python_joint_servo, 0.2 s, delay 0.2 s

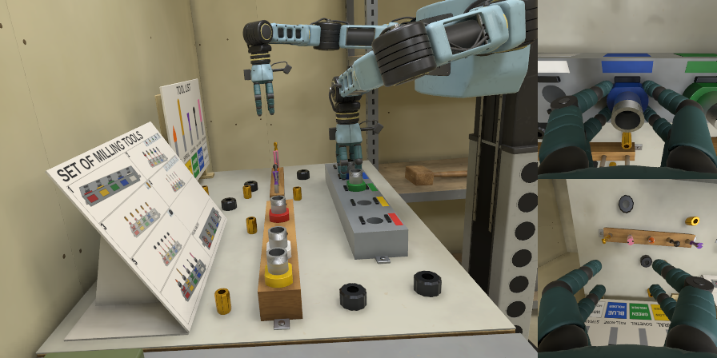R joints 98 30 -93 73 97 -93 -47, 562 -161 236, 0 0 -100, 0 100 0, 60, tips 19 -39 131, 19 38 132, -19 38 132, -19 -38 132. L joints 83 27 -104 115 76 -77 -6, 357 42 71, 0 0 -100, 9 100 0, 34, tips 19 25 130, 19 -25 131, -19 -25 131, -19 25 131. Torso joints 717. Base. Camera 601 1036 376, -2 -96 -29, -99 5 -9
right.servo_j([1.715, 0.524, -1.630, 1.282, 1.685, -1.619, -0.814])
right.gripper.move(0.060)
right.move_thumb(0.019, -0.039, 0.131)
right.move_index(0.019, 0.038, 0.132)
right.move_middle(-0.019, 0.038, 0.132)
right.move_ring(-0.019, -0.038, 0.132)
left.servo_j([1.441, 0.477, -1.810, 1.999, 1.333, -1.350, -0.098])
left.gripper.move(0.034)
left.move_thumb(0.019, 0.025, 0.130)
left.move_index(0.019, -0.025, 0.131)
left.move_middle(-0.019, -0.025, 0.131)
left.move_ring(-0.019, 0.025, 0.131)
torso.move(0.717)
base.move(0.000, 0.000, 0.000)

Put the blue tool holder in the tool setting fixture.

right.gripper.move(0.061)
right.move_thumb(0.019, -0.039, 0.130)
left.servo_j([1.461, 0.484, -1.789, 2.015, 1.361, -1.372, -0.102])
left.gripper.move(0.062)
left.move_thumb(0.019, 0.041, 0.130)
left.move_index(0.019, -0.041, 0.130)
left.move_middle(-0.019, -0.041, 0.131)
left.move_ring(-0.019, 0.041, 0.130)
